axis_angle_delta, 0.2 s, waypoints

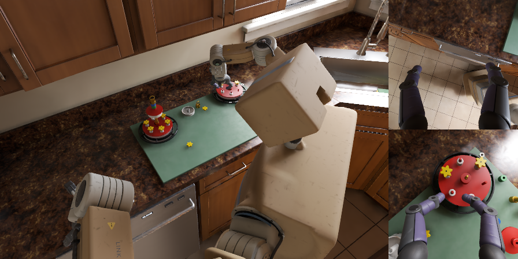R 458 -586 100, 13 -52 -84, -97 -26 1, 34, tips 0 -26 146, 0 25 146. L 408 350 294, 46 -8 -88, -17 -98 0, 126, tips 0 75 146, 0 -74 147. Base. Camera 4 473 917, 37 -61 -70, -87 -49 -4

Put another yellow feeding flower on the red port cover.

right position: 2.0 5.4 -0.9; rotation: 0.35 0.10 0.93 5.9; gripper: 3.4; thumb: 0.0 0.1 0.0; index: 0.0 0.0 0.0
left position: 0.0 0.0 0.0; rotation: -0.93 -0.34 -0.17 0.1
base: 0.0 0.0 0.0
